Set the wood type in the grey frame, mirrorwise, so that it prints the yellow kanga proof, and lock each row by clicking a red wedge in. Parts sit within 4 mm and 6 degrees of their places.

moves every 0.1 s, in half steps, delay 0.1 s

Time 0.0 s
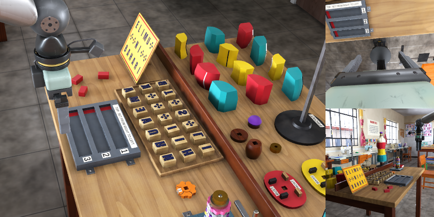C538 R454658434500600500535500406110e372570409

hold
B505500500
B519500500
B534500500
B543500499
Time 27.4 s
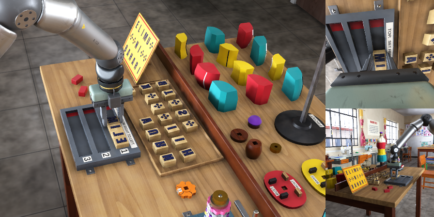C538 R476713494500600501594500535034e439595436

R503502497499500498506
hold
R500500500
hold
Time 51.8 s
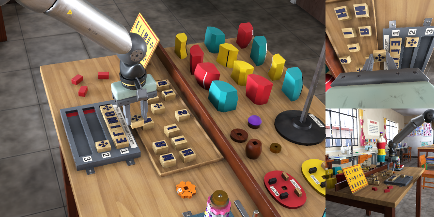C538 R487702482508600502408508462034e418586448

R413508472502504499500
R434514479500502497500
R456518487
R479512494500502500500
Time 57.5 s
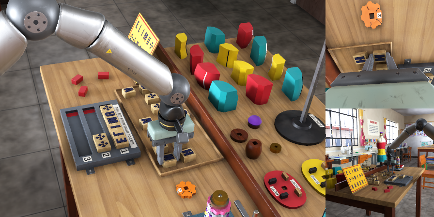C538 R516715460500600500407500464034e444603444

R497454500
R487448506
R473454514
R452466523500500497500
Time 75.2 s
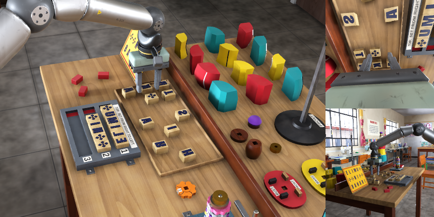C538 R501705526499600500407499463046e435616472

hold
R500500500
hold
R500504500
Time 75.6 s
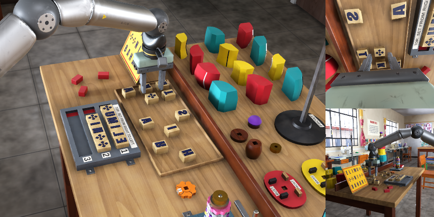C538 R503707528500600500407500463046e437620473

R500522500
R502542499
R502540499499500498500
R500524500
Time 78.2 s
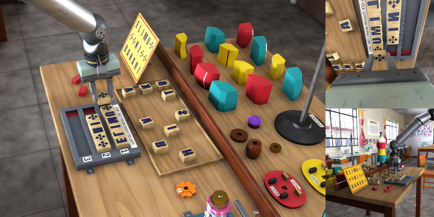C538 R465702508509600503407509464034e410588459

R464516481
R482512491500500500500
R495504497
hold
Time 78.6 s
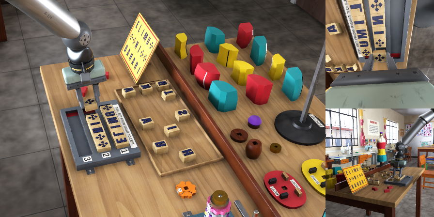C538 R458705505510599503407510465034e405585457

hold
R500518500
R499534498
R497530497
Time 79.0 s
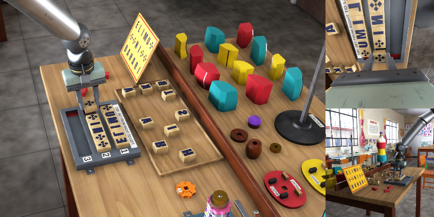C538 R458709505510599503407510465034e407586459

R496518495
R499514496496500511500
R502516496492500519500
R503516495494500515500
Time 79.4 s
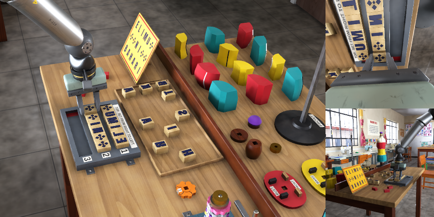C538 R458712504503600501406503465034e411589460

R500508497497500505510
R500502497500500500506
hold
hold
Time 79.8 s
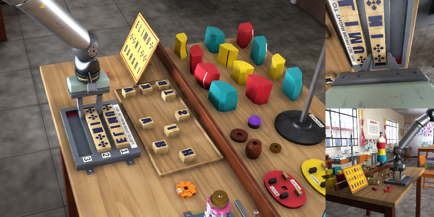C538 R458713503500600500406500465040e412590461

hold
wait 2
R500478500
R501458502500498500500
R508456507500484500500
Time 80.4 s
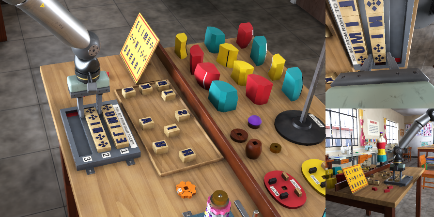C538 R459711503500600500406500465040e411589460

R520466515501468502506
R534476526504444502500
R545486536506424501500
R552494542507412499500
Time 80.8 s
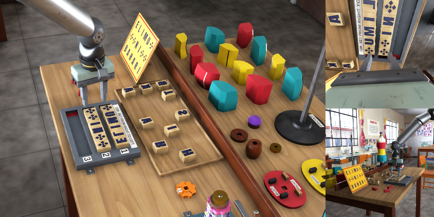C538 R463703507500600502418501442046e413588457

R555500546510406500500e566532493
R558500546512404498500
R558500546512404496500
R555500546511402494500
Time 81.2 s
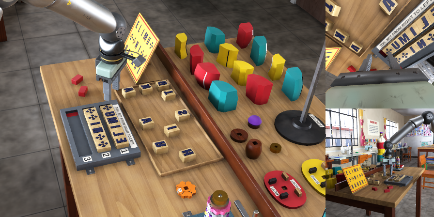C538 R475703516497600507475506403046e427594456

R555500546511404491500
R555500546512404490500
R555500546512404490500
R556502544512406490500
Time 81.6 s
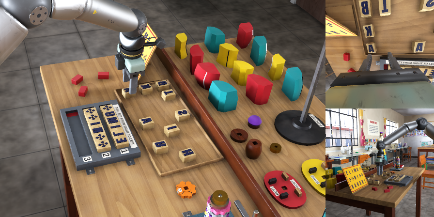C538 R487702527495599513548514413046e439605455

R556500544514406489500
R556500547514404486500
R555502546515406483500
R552504542515412483500
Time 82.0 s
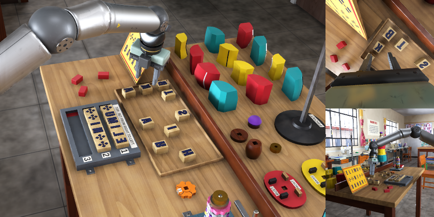C538 R500702537492598518594513470046e450621458

R547508539516420485500
R535516531511440488500
R524518520508462491500
R513510510503482495500
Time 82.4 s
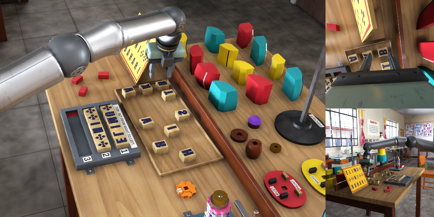C538 R510705545490597523595502532046e454644467

R505502503500494497500
hold
R500498500
hold
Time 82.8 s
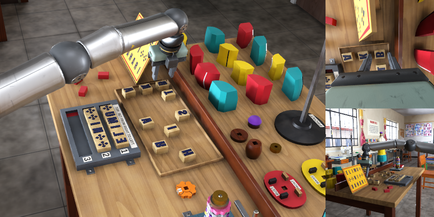C538 R512706546491597524593500537046e454645468

R500504500
R500522500
R500542500
R498540501
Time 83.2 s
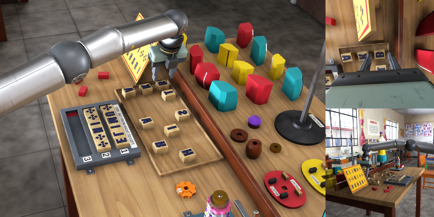C538 R512709546491597524593500537046e454647467

R500524500
R500510500
R500504500
hold
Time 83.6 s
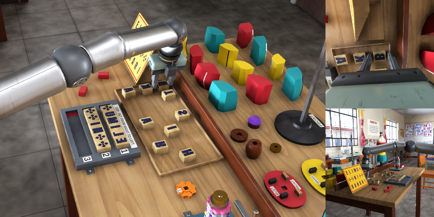C538 R512714546491597524593500537046e455648467

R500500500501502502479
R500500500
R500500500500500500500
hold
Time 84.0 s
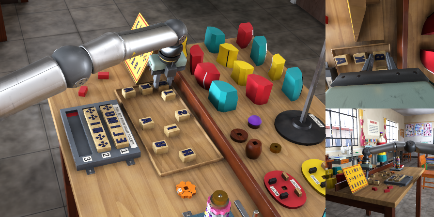C538 R511714546490597524593500536034e455648467

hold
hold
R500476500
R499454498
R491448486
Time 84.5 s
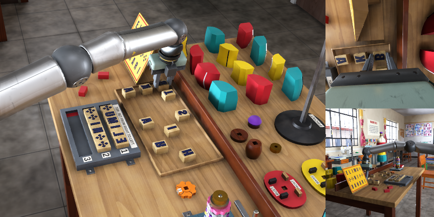C538 R512710546491597524593500536034e454645467

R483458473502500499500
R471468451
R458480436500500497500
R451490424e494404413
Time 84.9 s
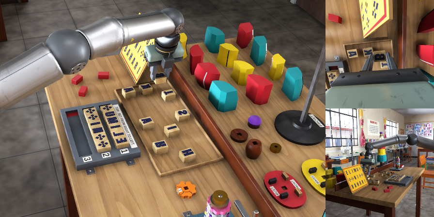C538 R507702538492597525593498536035e455624453

R445498416502500499500
R445502413
R442500413499500498500
R444502414499500498500
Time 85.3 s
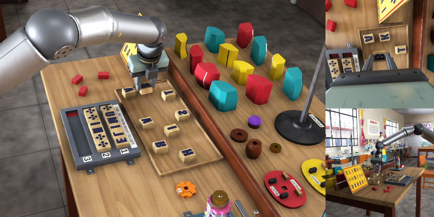C538 R495701520494596526593496536034e450606435

R444502414500500497500
R445502413
R444500414500500500500
R444500414502500499500
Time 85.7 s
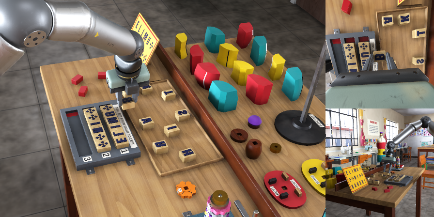C538 R482702501497596526593493535034e441593422

R445500413
R445500413500500497500
R445500416
R447502419499500498500
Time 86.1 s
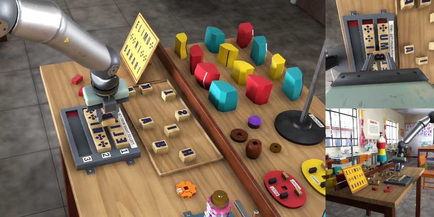C538 R470702481499596527593491535034e428583410

R454508424502500499500
R463512442502500499500
R476514460
R488512482
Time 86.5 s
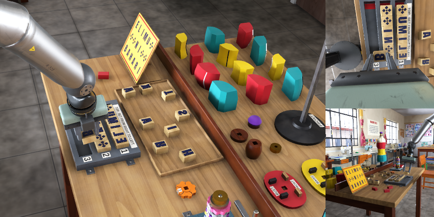C538 R460703467501596528593489535034e421580403

R495504494
hold
hold
R503516500
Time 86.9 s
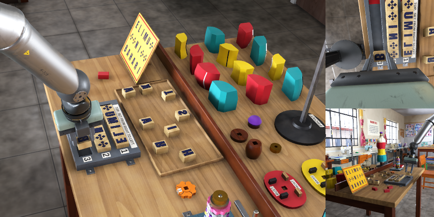C538 R459704465500596528593490535034e421580403

R500532500
R496530498
R496518495498500501500
R502514496495500509500
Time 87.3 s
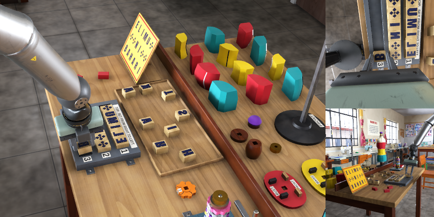C538 R459709465500596528593490535034e425582404

R503516495492500519500
R502514496494500515500
R500506497498500504510
R500502497500500500506
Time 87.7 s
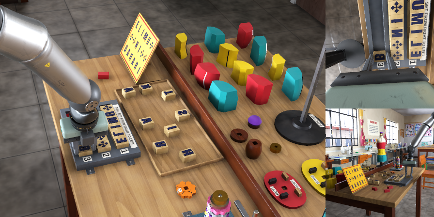C538 R460712464491597524594500535034e430585404

hold
hold
hold
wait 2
R500478500
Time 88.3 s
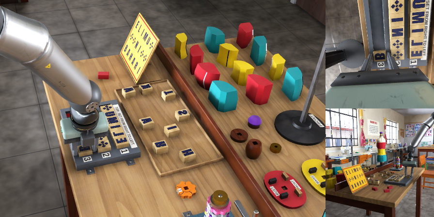C538 R460712464491597524594500535040e431585404

R503458503
R513458510499500498500
R528470521496498498506
R547480539492496496500
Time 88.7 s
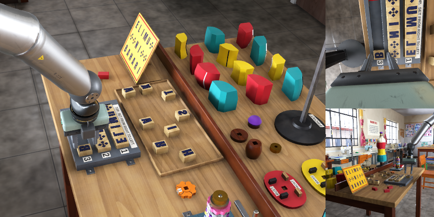C538 R462705466492597524594500535043e426583405

R565488555488496494500
R577496564487496493500
R580500567487494493500
R581500568485494494500
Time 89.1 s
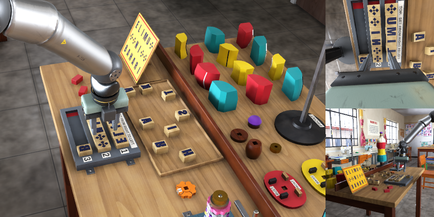C538 R477703478495599514592499538046e436589417

R581502568485496494500
R576506562488496494500
R568510555489496493500
R552516542492496493500
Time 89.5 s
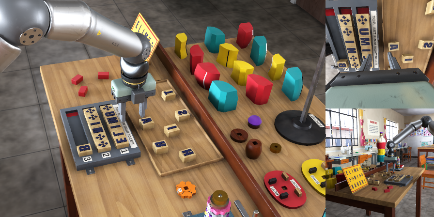C538 R492703491497600505591500541046e445598428

R534520529495498497500
R517514512
hold
hold
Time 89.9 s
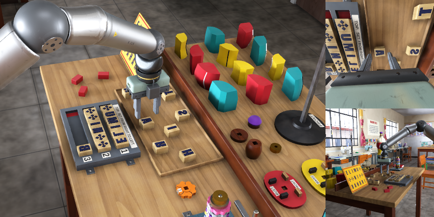C538 R500707498500600500590500543046e450606436

R500500500
hold
R500512500
R500536500
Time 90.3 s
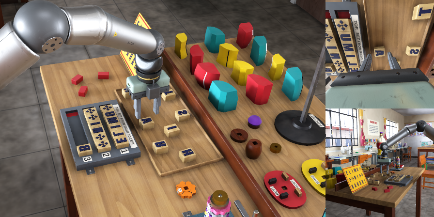C538 R500707497500600500590500543046e450606436

R500544500
R498532501
R498516501
hold
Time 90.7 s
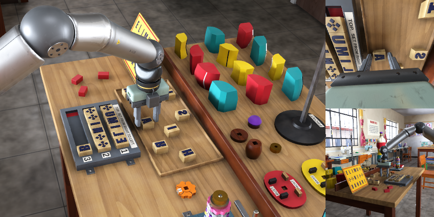C538 R500715498500600500590500543046e452609437

hold
R500500500499500498479
hold
R500500500500500500500
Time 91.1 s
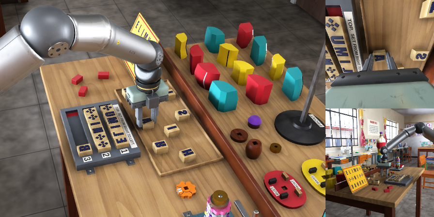C538 R500715498501600500590500543034e452609437

hold
hold
hold
R500478500
R499454498
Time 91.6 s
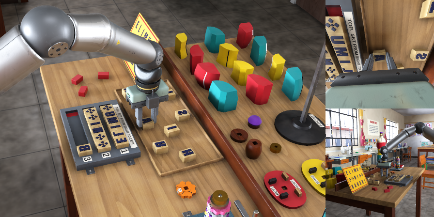C538 R500714497500600500590500543034e451608437

R487446493
R472454484502502499500
R449466469500504497500
R429480457502504496500
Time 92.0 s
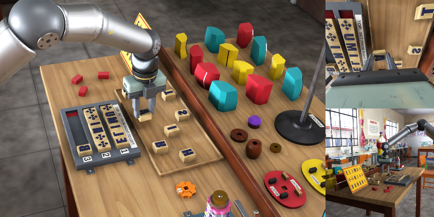C538 R496704495502600501591498542034e444598432

R418492453502504496500e444440463
R414498448502504496500e440446467
R414500448501504494500e435448473
R414500448501506494500e431452479
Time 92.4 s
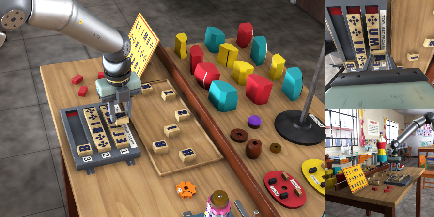C538 R477702484506600502592494539034e430585425

R420502452502506496500
R426508457503504497500
R445514467502502499500
R465516479499502498500
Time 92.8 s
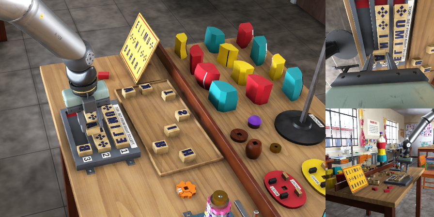C538 R460703474510599503593490535034e417578422

R484512490
R495504497500500500500
R500500500
hold
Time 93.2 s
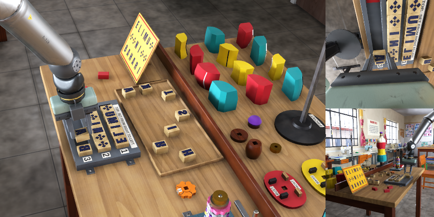C538 R457705472510599503593489535034e416578423

hold
hold
R500516500
R498532501
R499530498
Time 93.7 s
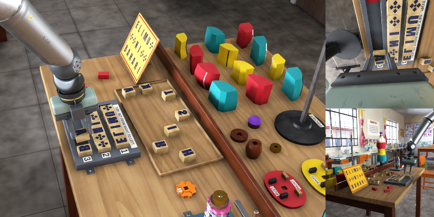C538 R457707472510599503593490535034e417578423

R497518497
R501514494496500511500
R502514496492500519500
R503512497496500514500
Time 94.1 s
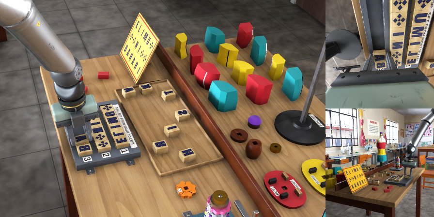C538 R457711472507600502593493535034e422581425

R502504499499500506510
R502502499500500500506
hold
R500500500500500500500
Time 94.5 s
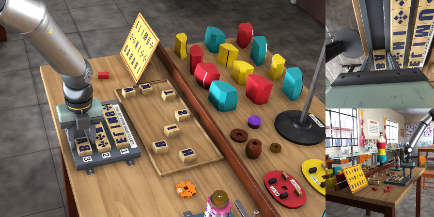C538 R457713471501600500594500535040e427583424

hold
hold
hold
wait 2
R500478500
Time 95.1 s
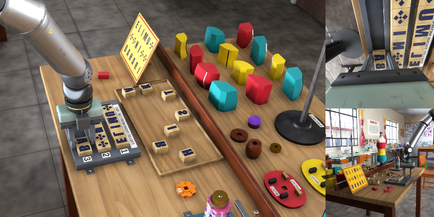C538 R457713471500600500594500535040e427583424

R503456500
R516456497
R533466496500500500506
R559478496
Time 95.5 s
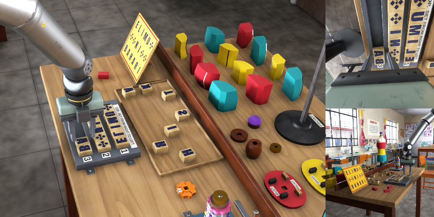C538 R459706471501600500594500535040e423581421

R581486496500498500500
R595496493
R597498493
R599500492500498500500
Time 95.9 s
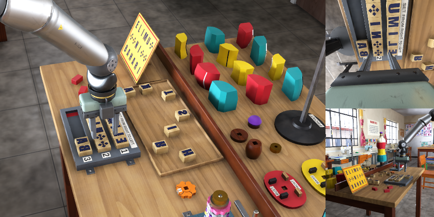C538 R478703469500600500593500536046e433586419

R601500491
R599500492
R599500492
R600500493502498499500
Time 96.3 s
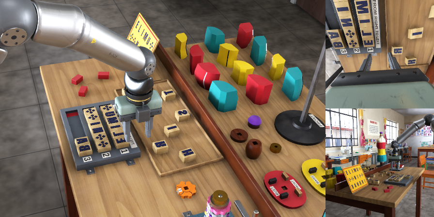C538 R500702467500600500593500537046e444596418

R599502495
R593506494
R583510494499498498500
R563516495
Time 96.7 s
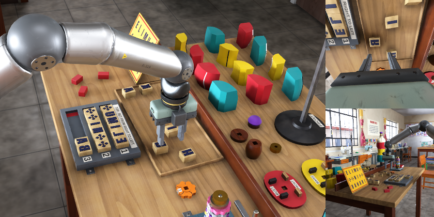C538 R522703466500600500593500538046e455609419

R542520497
R520514499
hold
hold
